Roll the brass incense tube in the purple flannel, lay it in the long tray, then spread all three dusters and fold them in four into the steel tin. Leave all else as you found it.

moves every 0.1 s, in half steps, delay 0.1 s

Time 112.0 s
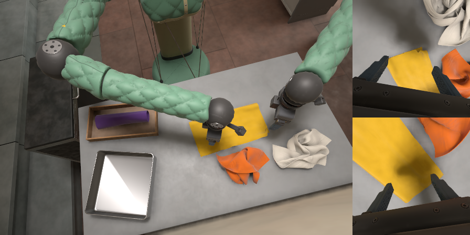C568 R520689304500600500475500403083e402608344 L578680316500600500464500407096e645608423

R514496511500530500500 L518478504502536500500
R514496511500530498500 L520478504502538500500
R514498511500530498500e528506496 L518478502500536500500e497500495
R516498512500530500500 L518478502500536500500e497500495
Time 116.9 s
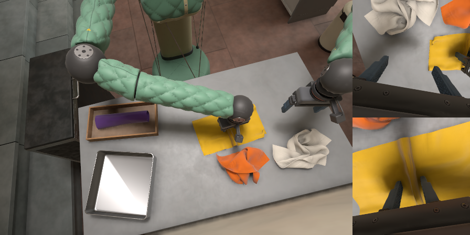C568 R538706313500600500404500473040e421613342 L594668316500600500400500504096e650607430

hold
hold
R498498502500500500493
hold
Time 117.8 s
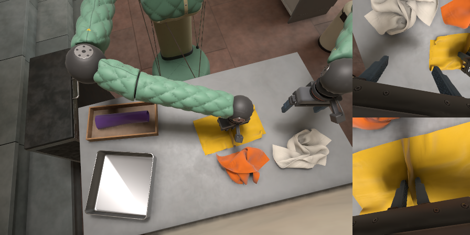C568 R538706313500600500404500473018e421613342 L594668316500600500400500504096e650607430

hold
R498498502500500500493
hold
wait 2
R500500502500500498494
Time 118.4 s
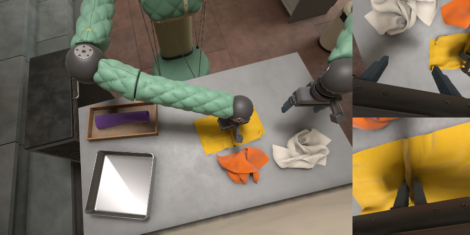C568 R538706313500600500404500473011e421613342 L594668316500600500400500504096e650607430

R500500502500500498494
hold
hold
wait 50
R497490503
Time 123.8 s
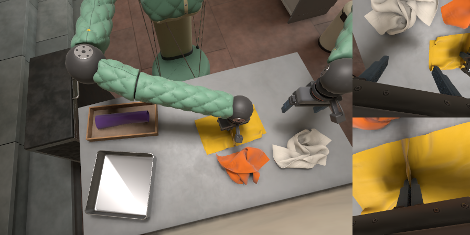C568 R538706313500600500404500473003e420614342 L594668316500600500400500504096e650607430

R497482503
R500470502
R498462502e512490501
R498458502
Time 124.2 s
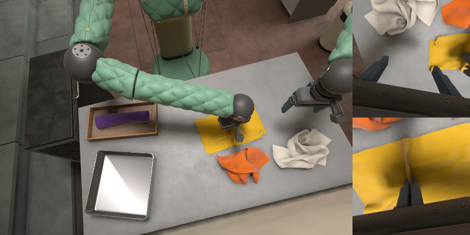C568 R539702313500600500404500473003e420612342 L594668316500600500400500504096e650607430

R498462502
R498470502
R498480500
hold
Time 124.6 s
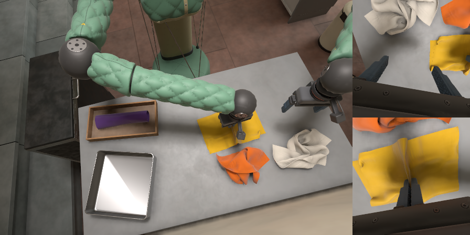C568 R538696313500600500404500473003e419608343 L594668316500600500400500504096e650607430

R498494502
hold
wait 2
R498490502
R498482502
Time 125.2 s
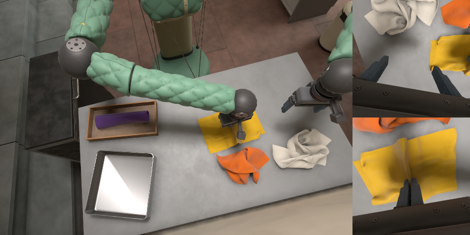C568 R538695313500600500404500473003e419608343 L594668316500600500400500504096e650607430

R498472502
R500466502
R500464502
R498466502e514492501
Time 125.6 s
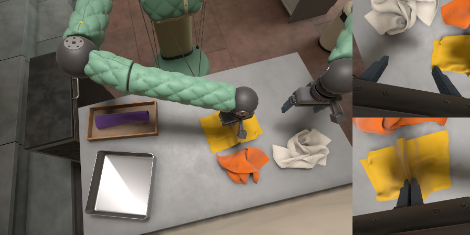C568 R538690313500600500404500473003e418606343 L594668316500600500400500504096e650607430

R498472502
R498480502
hold
hold
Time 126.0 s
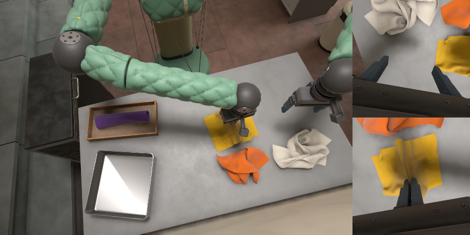C568 R538685313500600500404500473003e418602344 L594668316500600500400500504096e650607430

hold
hold
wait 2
R498476502
R498452502
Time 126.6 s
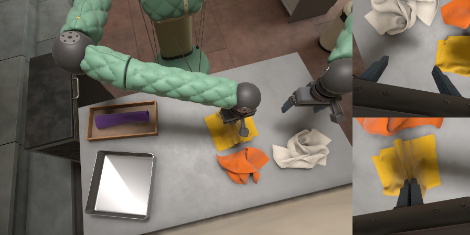C568 R538685313500600500404500473003e418602344 L594668316500600500400500504096e650607430

R496432501
R493424503e507474506
R488430499500502500500e505474505
R479440495500504500500
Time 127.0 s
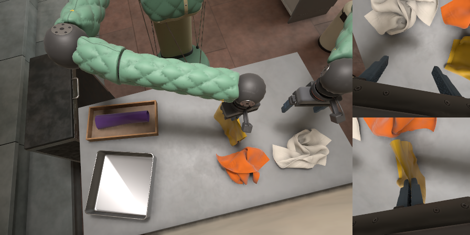C568 R538671313500600500404500473003e416597345 L594668316500600500400500504096e650607430

R456450486500506500500
R435458477500508500500
R422464472500510500500e452494505
R420472472500510500500e454496506
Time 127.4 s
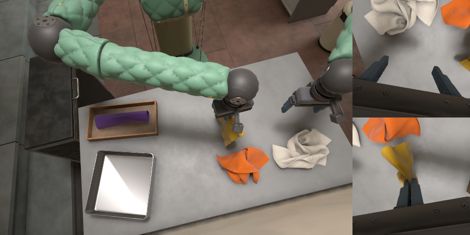C568 R528662309500600500403500478003e409592347 L594668316500600500400500504096e650607430

R425478471500510500500e458502505
R431486470500510502500
R436490467500510502500
R437492461500512500500
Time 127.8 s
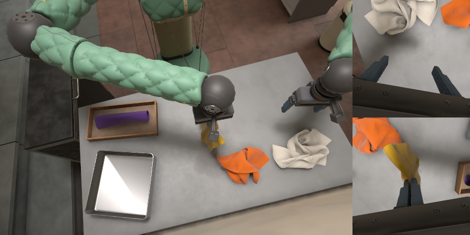C568 R513658302500600500401500485003e396589349 L594668316500600500400500504096e650607430

R436492457500512500500e475514501
R439492453500512500500e481510502
R441492452500512500500e485512501
R442494448500512500500e490516498
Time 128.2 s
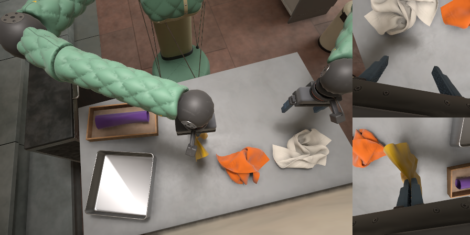C568 R500657293500600500400500494003e388590350 L594668316500600500400500504096e650607430

R443494444500512500500e495516497
R441494442500512500500
R448496447498510500500
R457496453498510502500
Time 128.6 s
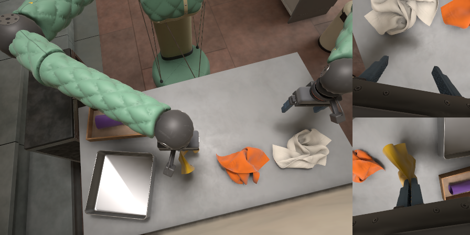C568 R488657280500600501400500502003e383591351 L594668316500600500400500504096e650607430

R466496461500508502500
R477496474500506500500
R487498487
hold
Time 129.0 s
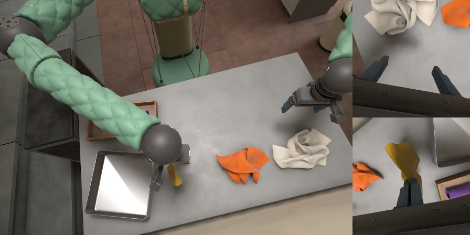C568 R482657273500600500400500508003e382593351 L594668316500600500400500504096e650607430

hold
hold
hold
hold
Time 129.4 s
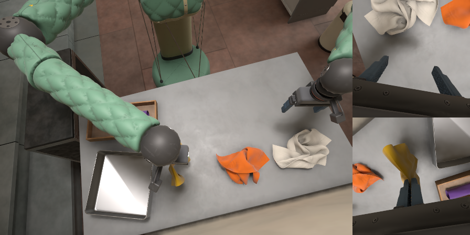C568 R482657273500600500400500508003e382593351 L594668316500600500400500504096e650607430

hold
hold
hold
hold
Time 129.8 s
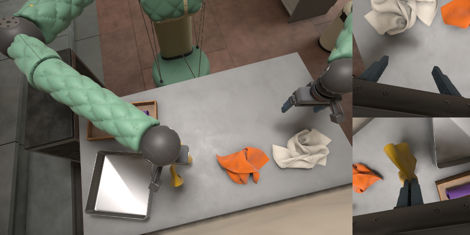C568 R482657273500600500400500508003e382593351 L594668316500600500400500504096e650607430

hold
hold
hold
hold
